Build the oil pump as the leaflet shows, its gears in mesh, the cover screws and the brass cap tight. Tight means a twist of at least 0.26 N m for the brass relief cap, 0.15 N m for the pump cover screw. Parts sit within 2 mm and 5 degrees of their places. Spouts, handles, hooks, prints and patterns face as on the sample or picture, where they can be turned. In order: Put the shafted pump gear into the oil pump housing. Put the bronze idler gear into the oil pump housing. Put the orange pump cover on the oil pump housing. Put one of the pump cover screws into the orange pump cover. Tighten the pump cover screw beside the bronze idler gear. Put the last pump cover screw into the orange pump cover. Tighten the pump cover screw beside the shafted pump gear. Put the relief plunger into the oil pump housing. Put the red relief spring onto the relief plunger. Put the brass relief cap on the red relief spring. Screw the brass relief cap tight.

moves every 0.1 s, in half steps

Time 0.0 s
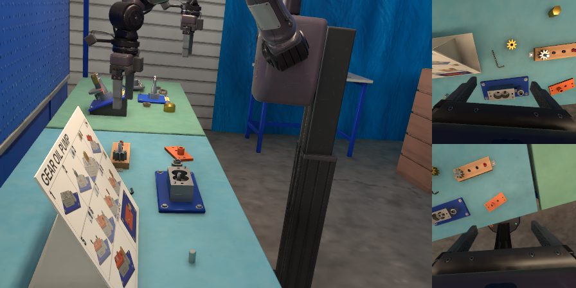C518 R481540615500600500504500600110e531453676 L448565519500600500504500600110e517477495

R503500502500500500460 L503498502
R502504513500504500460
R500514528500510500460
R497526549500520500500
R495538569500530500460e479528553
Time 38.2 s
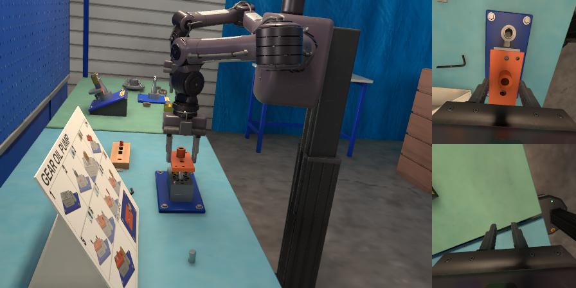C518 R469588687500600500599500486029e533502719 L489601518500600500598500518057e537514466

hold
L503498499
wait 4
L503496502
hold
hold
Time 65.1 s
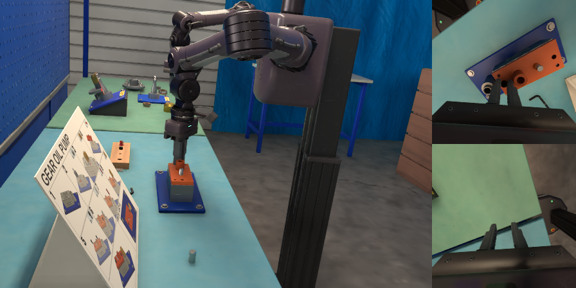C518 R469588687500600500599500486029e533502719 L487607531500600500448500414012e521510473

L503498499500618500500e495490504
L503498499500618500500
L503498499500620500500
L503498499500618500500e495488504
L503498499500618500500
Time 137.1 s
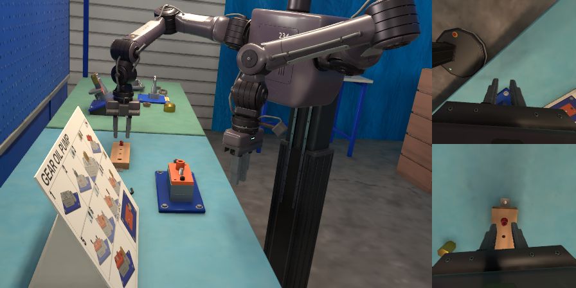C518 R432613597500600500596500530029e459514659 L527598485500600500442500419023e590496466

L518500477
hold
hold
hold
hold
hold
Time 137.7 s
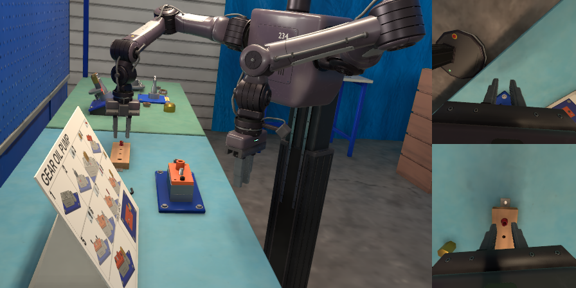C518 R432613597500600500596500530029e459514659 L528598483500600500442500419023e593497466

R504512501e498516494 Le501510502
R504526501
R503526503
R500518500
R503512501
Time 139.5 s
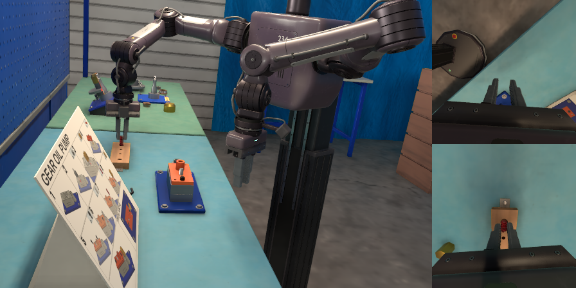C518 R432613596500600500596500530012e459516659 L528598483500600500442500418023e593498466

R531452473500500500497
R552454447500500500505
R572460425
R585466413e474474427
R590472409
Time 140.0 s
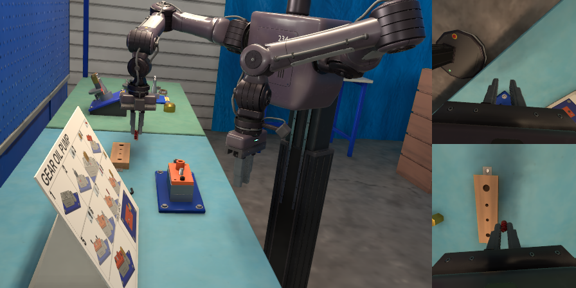C518 R449603578500600500596500530012e455511650 L528598483500600500442500418023e593498466

R593474406e478466402
R594476408e485464391
R592476408500502500500e494464386
R592478408e505460382
R587484412e513472386
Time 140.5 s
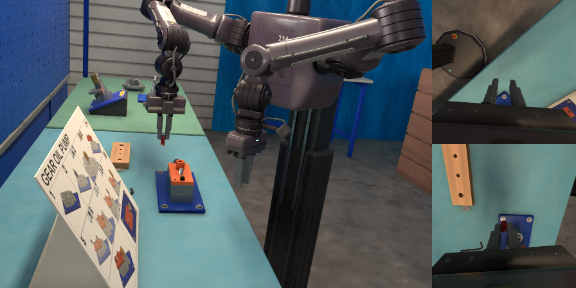C518 R474597553500600500596500529012e453501621 L528598483500600500442500418023e593498466

R579492421e517492398 L503498501
R557506443e513508424
R535514465e509512451
R515516487e504510475
R504512501
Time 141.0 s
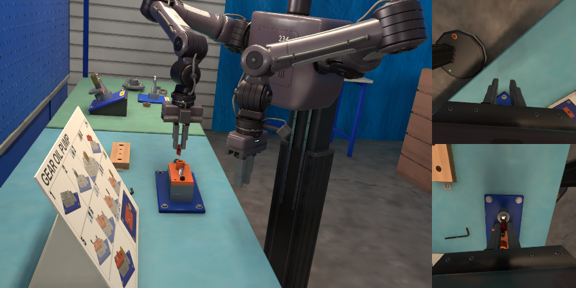C518 R485599541500600500596500529012e456501603 L528598483500600500442500418023e594498466

R499508504
R499504503
hold
R501500502
hold
hold
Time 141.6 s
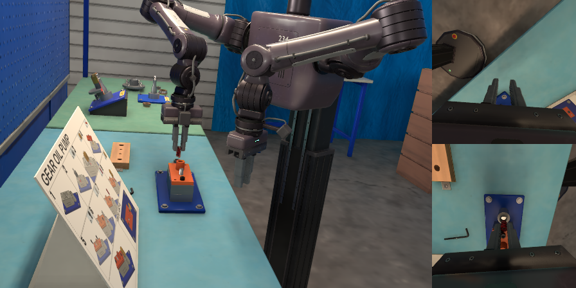C518 R485600541500600500596500529012e456502602 L528598483500600500442500418023e594498466

hold
hold
R499500504
R500500506
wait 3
R499504504
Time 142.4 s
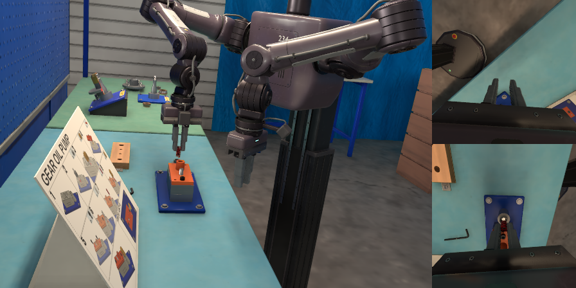C518 R485600542500600500596500529012e456502603 L528598483500600500442500418023e594498466

R499510504
R499516504
R501518502
R501510502
hold
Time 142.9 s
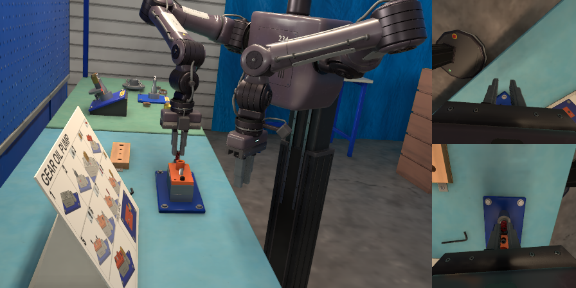C518 R485604542500600500596500529012e456504602 L528598483500600500442500418023e594498466

hold
R501508502
R501516502
hold
R501500502500500500510
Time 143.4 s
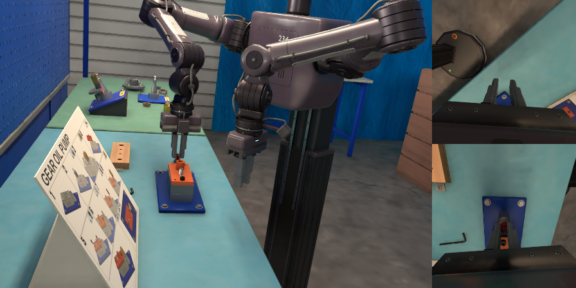C518 R485606542500600500596500529012e455505602 L528598483500600500442500418023e594498466

hold
hold
hold
hold
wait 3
R499480504
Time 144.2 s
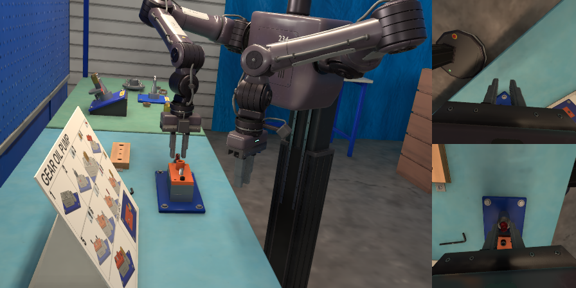C518 R485606542500600500596500529022e455505602 L528598483500600500442500418023e594498466

R496464506498500501524
R476462510498502501500
R449472517500504500500
R414484526500506500500
R389496533500506500500
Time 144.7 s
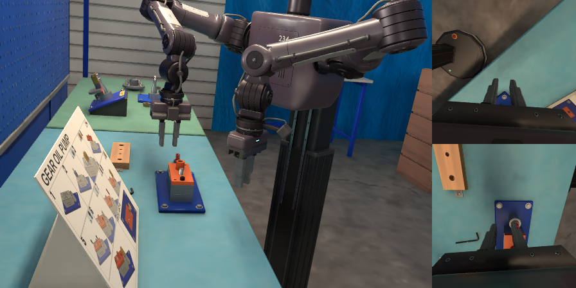C518 R474599545500600500596500526035e454502611 L528598483500600500442500418023e594498466

R377504536500508500500
R378510538500510500500e496504537
R377512536500510500500e497502528
R377510536500510500500
R377512536501512502500
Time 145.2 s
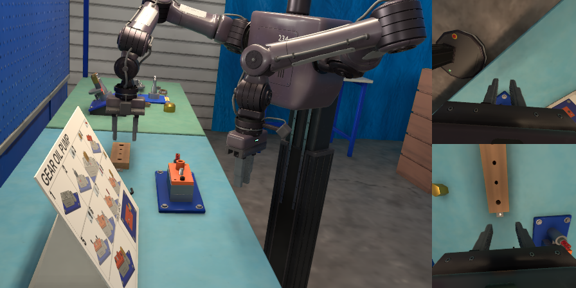C518 R440601555501600500598499518046e452503622 L528598483500600500442500418023e594498466

R377512536501512502500
R377514536501510502500
R379516536501508502500
R391522532499508503500e497540459
R408528526498506501500e499548452
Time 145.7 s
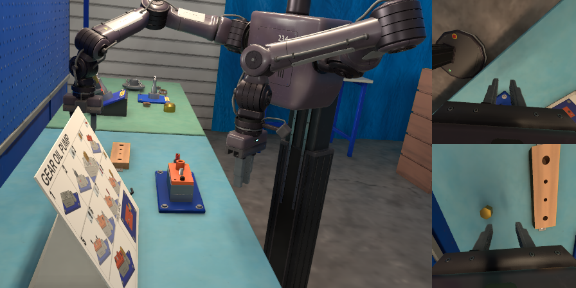C518 R406606564500600500600500509046e451509618 L528598483500600500442500419023e594498466

R442534517e500548456
R473534507e501542466
R493526504e499528479
R501512502e502518487
Re503510489
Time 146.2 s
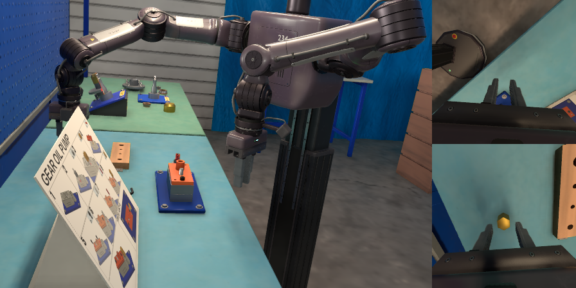C518 R397614567501600500600499508046e451517612 L528598483500600500442500419023e594498466

hold
hold
hold
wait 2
R504498501
R506498500
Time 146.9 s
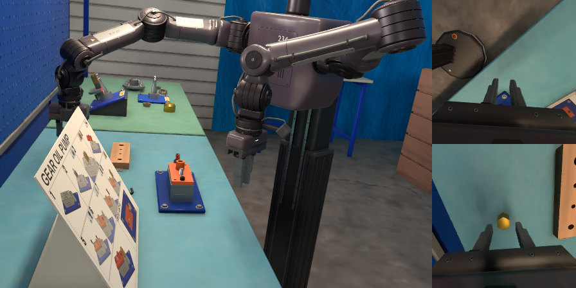C518 R397614566500600500600500508046e451517612 L528598483500600500442500418023e594498466

hold
hold
hold
R501514504500502500500
R499530504
R501532504
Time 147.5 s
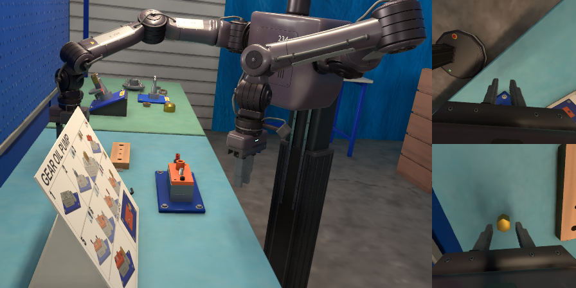C518 R397617567500600500600500506046e452519611 L528598483500600500442500418023e594498466

R503526503
R505514503
R505502503501502502500
hold
R503498501500500500477
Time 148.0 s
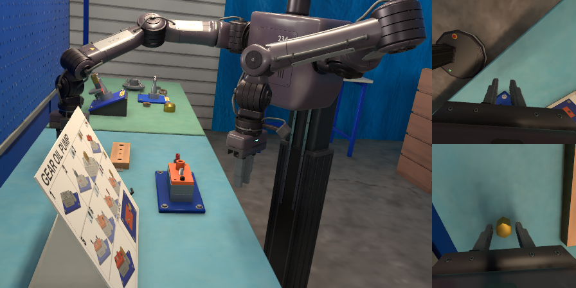C518 R397621567500600500600500506046e452521611 L528598483500600500442500418023e594498466

hold
hold
hold
hold
hold
R505496503500500500493
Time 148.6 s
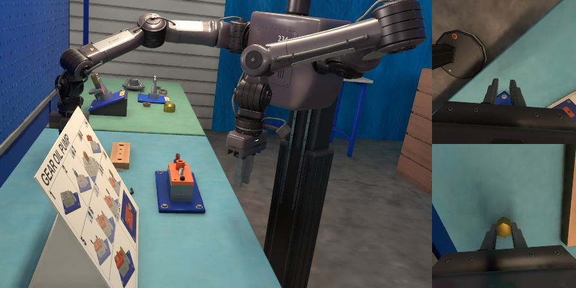C518 R397621567500600500600500506028e452522610 L528598483500600500442500418023e594498466

R505496503500500500504
hold
R503498501
hold
hold
hold
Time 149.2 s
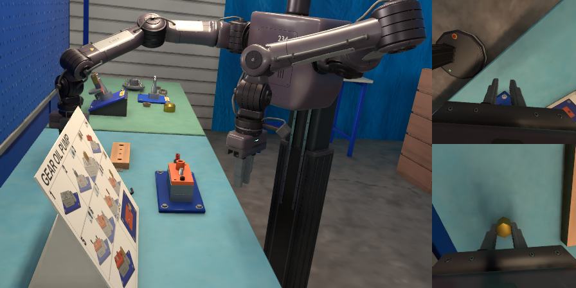C518 R397621567500600500600500506028e452522610 L528598483500600500442500418023e594498466

R509480501500498500500
R518462498500494500500
R543454490500482500500
R570454483500470500500
R590456479500458500500
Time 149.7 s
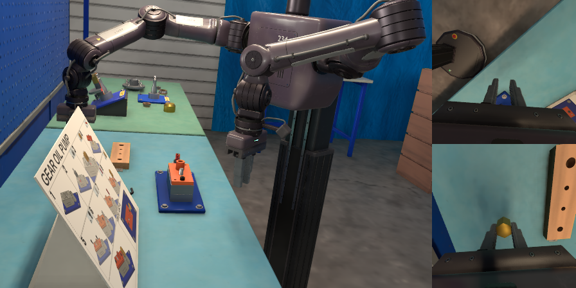C518 R406613564500600500598500519028e451514618 L528598483500600500442500418023e594498466

R599460474500450500500
R601466473500446500500
R601470473500442500500
R599472474501440497500
R599472474501440497500
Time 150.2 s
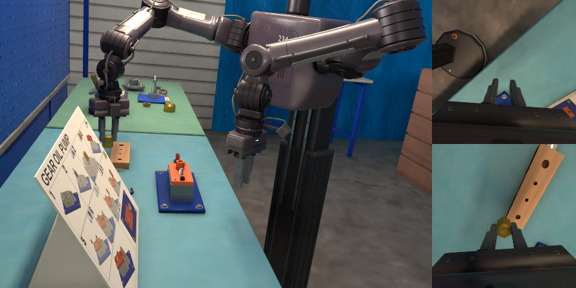C518 R432604557500600500575500566028e452506623 L528598483500600500442500418023e594498466

R599472474500440500500
R597474474500440500500e507472477
R597474474499442498500
R599472474499442498500
R601474473500444500500
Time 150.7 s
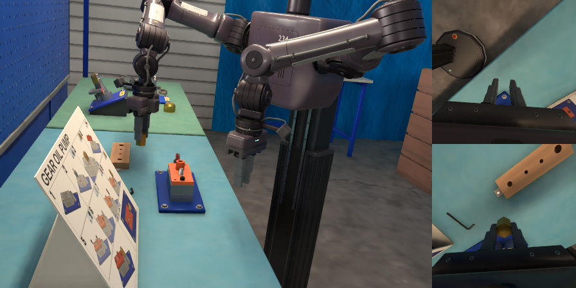C518 R459597549500600500528500596028e454499618 L528598483500600500442500418023e594498466

R603474472500448500500
R599480476502456499500
R589488477500464500500
R565502485499476498500
R540512493499488498500
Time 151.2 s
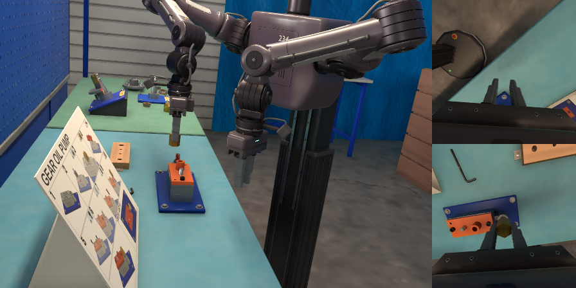C518 R483593542500600500490500599028e457495606 L528598483500600500442500418023e593498466

R518514496
R506510500
R501506502
R501504502
hold
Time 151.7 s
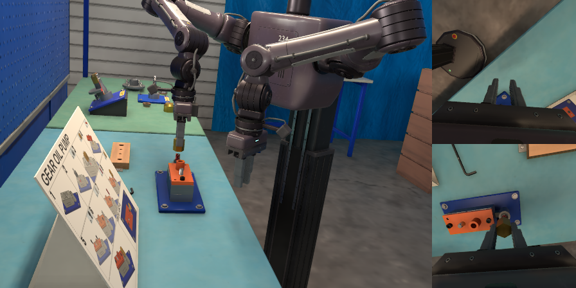C518 R485596542500600500488500599028e457497604 L528598483500600500442500419023e594498466

hold
hold
hold
R499498504
R497500505
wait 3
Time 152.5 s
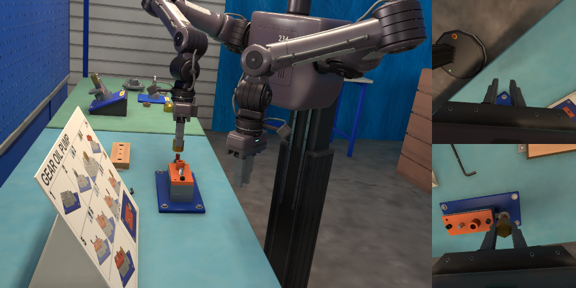C518 R485596542500600500488500599028e457497604 L528598483500600500442500418023e594498466

R501504504
R499512504
R499518504
R501522504
R501522502
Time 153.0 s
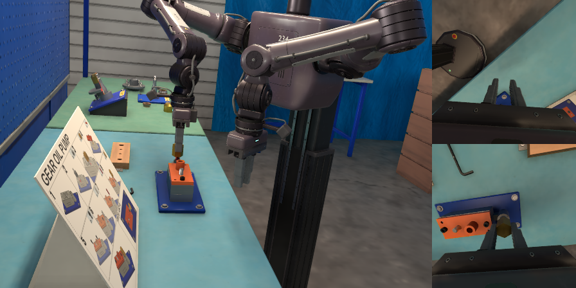C518 R485601542500600500488500599028e456499603 L528598483500600500442500418023e594498466

R501520502
R501520502
R501518502
hold
hold
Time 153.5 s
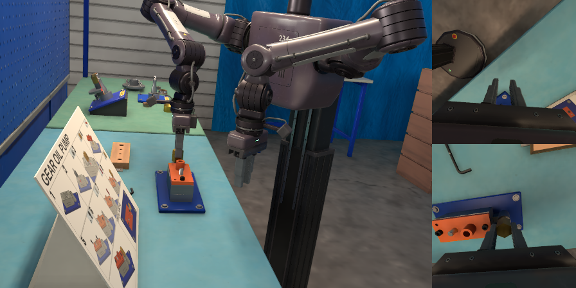C518 R485605542500600500488500599028e456502602 L528598483500600500442500418023e593498466

R499504503
hold
R499504503500508500500e503498495
R499504503500550500500
R499504503500596500500
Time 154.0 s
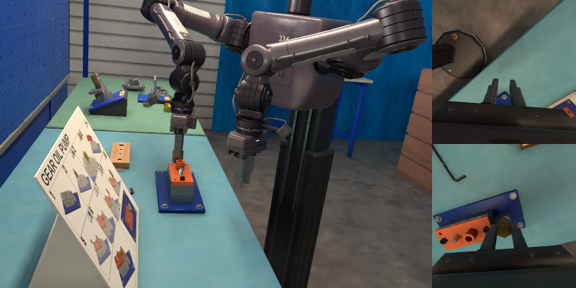C518 R485605542500600500513500599028e456502602 L528598483500600500442500418023e593498466

R499504503500616500500
R499504504500620500500
R499504504500620500500
R499504504500620500500e499504498
R499504504500620500500
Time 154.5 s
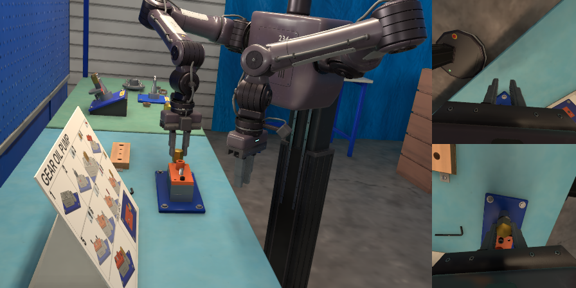C518 R485605542500600500595500532028e455507603 L528598483500600500442500418023e593498466

R499502504500620500500e499508498
R499502504500620500500e501496497
R499502504500620500500
R499502504500620500500e501498497
R499502504500620500500e501498497
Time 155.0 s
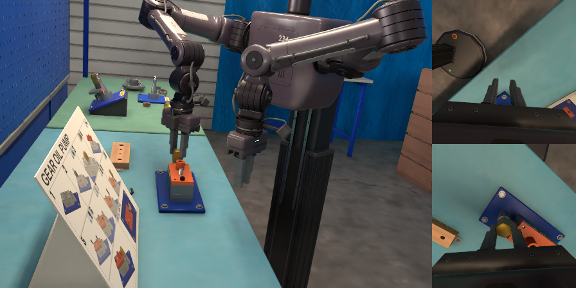C518 R485605542500600500570500429028e455507603 L528598483500600500442500418023e593498466

R501502504500620500500e498504501
R501502504500622500500e498502501
R501502504500620500500e498506501
R501502504498620501500e500500500
R501502504498620501500e500500500
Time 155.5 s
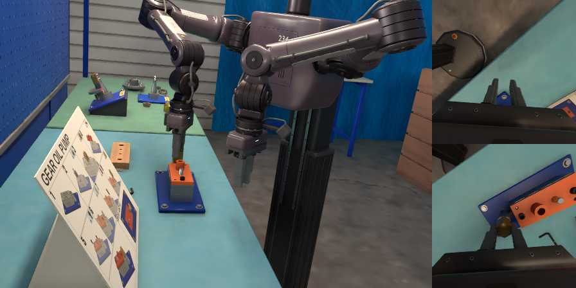C518 R485605542500600500466500406028e455507603 L528598483500600500442500419023e593498466

R501502504498620501500e500504500
R501502502498620501500e501500497
R501502502498620501500
R501502502498620501500e501498497
R501502502498620501500e501496497
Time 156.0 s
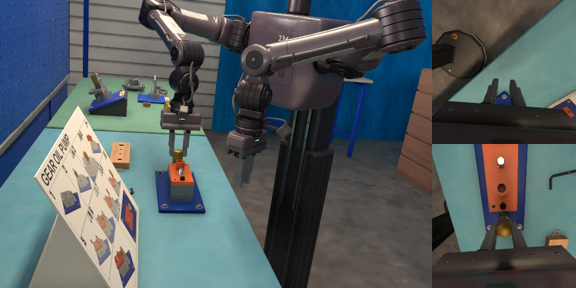C518 R485605542500600500401500489028e455507603 L528598483500600500442500418023e594498466

R501502502500620500500
R499502503500612500510
R499502503500572500500
hold
hold
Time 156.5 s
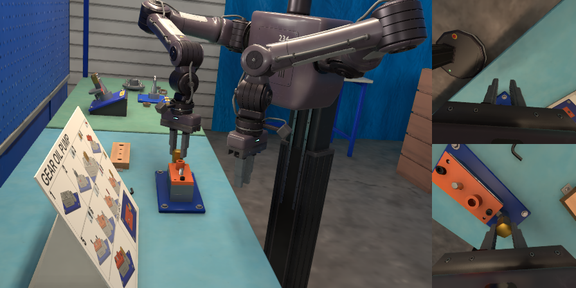C518 R485605542500600500414500552029e454511604 L528598483500600500442500418023e593498466

hold
hold
R501498502498492501500
R503496503498452501500e503484497
R503498503500410500500
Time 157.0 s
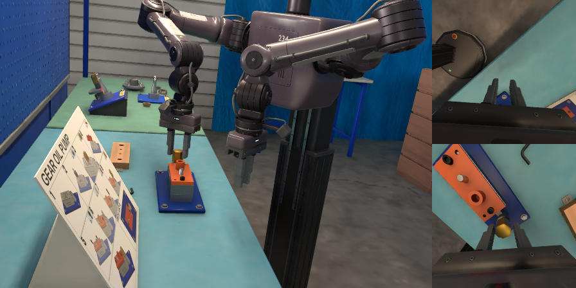C518 R485605542500600500404500529038e454510604 L528598483500600500442500419023e593498466

R501498502501390502500
R501498502501386502500e508472491
R501498502500384500500
R501498502500384500500
R501500504500384500500e508476491
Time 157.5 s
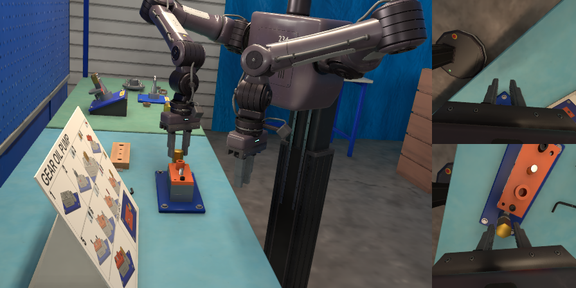C518 R485605542500600500430500429038e456503602 L528598483500600500442500418023e594498466

R501500502500386500500
R501498502500386500500
R501498502500386500500e513472489
R501498502500384500500
R501498502500384500500
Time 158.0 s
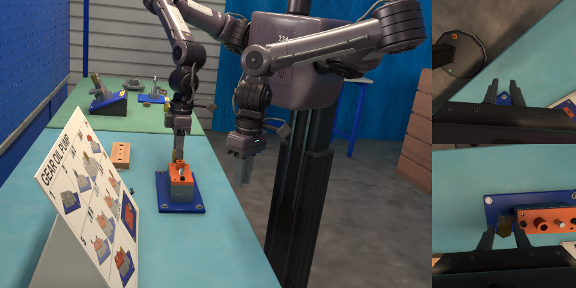C518 R485605542500600500531500405038e459496599 L528598483500600500442500418023e594498466

R501498504500384500500e513474489
R499498504498384501500
R501500504500386500500e508488493
R501500502500386500500
R501498502500386500500e501500497
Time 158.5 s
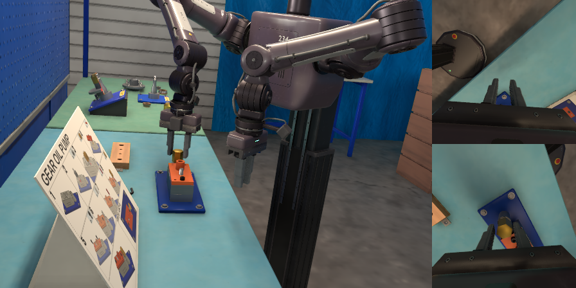C518 R485605542500600500599500483038e462490597 L528598483500600500442500418023e594498466

R501498502500384500500e498502501
R501500504500384500500e496508501
R501498502500384500500
R501498502500384500500e497504499
R501498502500386500500
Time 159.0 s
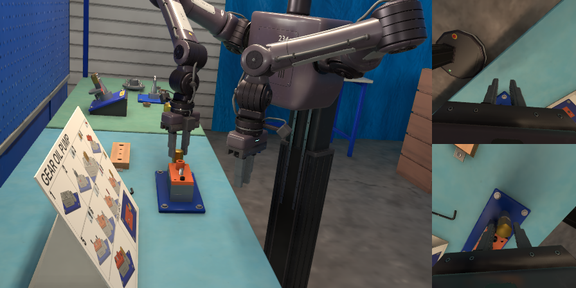C518 R485605542500600500560500580038e462490597 L528598483500600500442500418023e594498466

R501500504500386500500e498504501
R501498502500392500486
R499498503500432500500
R499498503500476500500
hold
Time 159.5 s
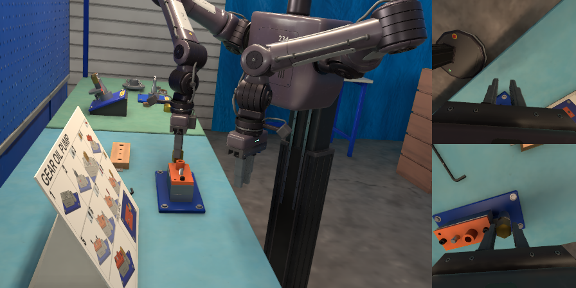C518 R485605542500600500502500600028e463489597 L528598483500600500442500418023e594498466

hold
R501500504500500500493
R501500504500508500500
R501500504500550500500
R501500504500596500504
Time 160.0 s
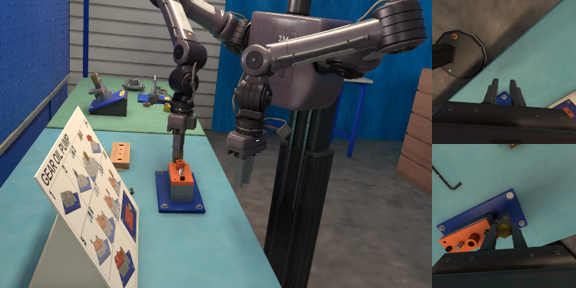C518 R485605542500600500527500596028e462490598 L528598483500600500442500418023e594498466

R501500504500616500500
R501500502500618500500
R501500502500618500500
R501500502500618500500
R501500502500618500500e489526506
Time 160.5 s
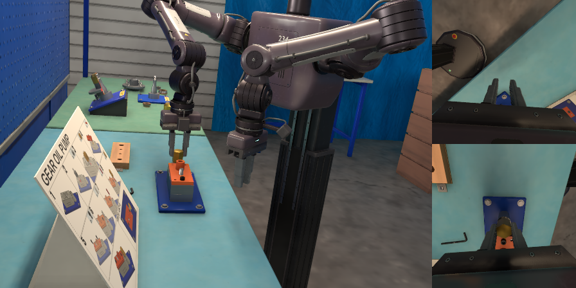C518 R485605542500600500598500518028e457499601 L528598483500600500442500418023e594498466

R501500502500618500500
R501500502500620500500
R499500503500620500500e493524504
R499500503500618500500
R499500503500618500500
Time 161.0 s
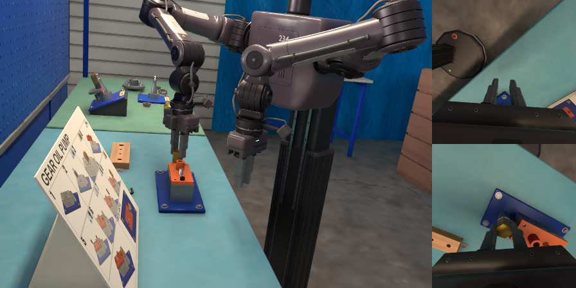C518 R485605542500600500567500426028e455506603 L528598483500600500442500418023e594498466

R499500503500618500500e498512501
R499500503500618500500e501498497
R499500503500618500500
R499500503500618500500e501498497
R499500503500620500500
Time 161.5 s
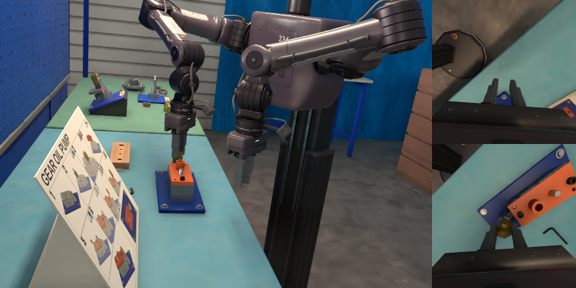C518 R485605542500600500453500412028e455508603 L528598483500600500442500418023e594498466

R499500504500620500500e500502500
R497500505500618500500e501496497
R499500504500618500500e501498497
R499500504500618500500e501494497
R499500504500618500500
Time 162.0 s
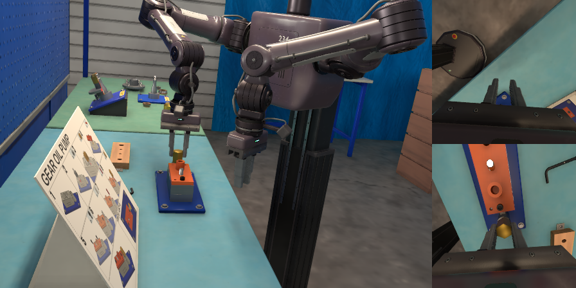C518 R485605542500600500400500504028e455507603 L528598483500600500442500418023e594498466

R499500504500620500500e498512501
R499500504500610500510
R499500504500568500500
R499500504500524500500
R501500504500504500500
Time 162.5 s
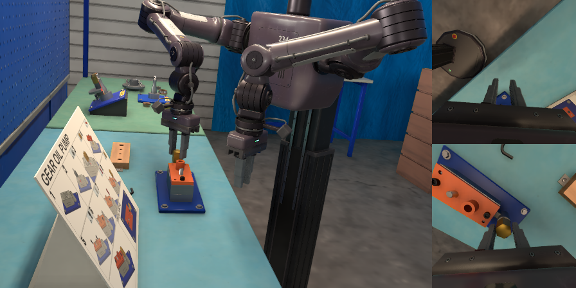C518 R485605542500600500423500564038e454510604 L528598483500600500442500418023e594498466

hold
hold
R501498502
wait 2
R501498504500452500500
R501498504500402500500e506480492
